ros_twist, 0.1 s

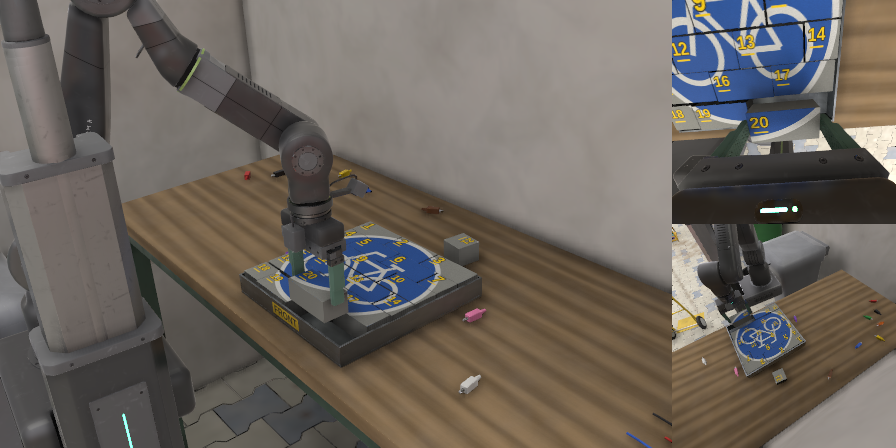R -167 -346 949, 0 1 -100, -100 -9 0, 98. Camera -1097 134 1555, 79 -44 -43, -52 -85 -7

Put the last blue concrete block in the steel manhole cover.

twist: {linear: {x: -0.002, y: 0.000, z: -0.044}, angular: {x: 0.00, y: 0.00, z: 0.00}}
gripper: {position: 0.088}
